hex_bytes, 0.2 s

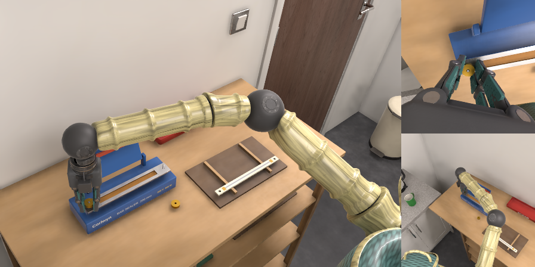R -219 951 721, -1 100 0, 98 0 17, 22. Base. Camera 1054, 6 68 73, 100 -9 0

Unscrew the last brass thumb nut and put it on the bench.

8008008008038022F7DAC800800800
